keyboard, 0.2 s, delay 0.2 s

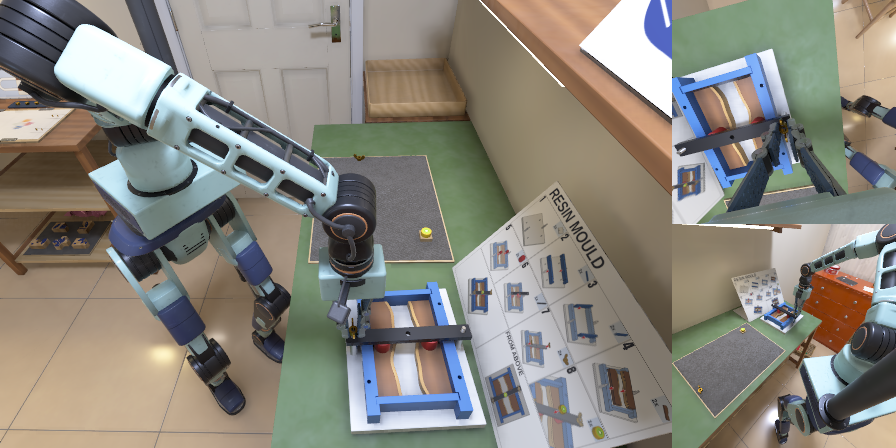R 6 586 341, 0 100 0, -100 0 -3, 15. Base. Camera 709, -3 70 72, 100 4 0

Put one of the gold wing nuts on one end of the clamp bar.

> f4 x7
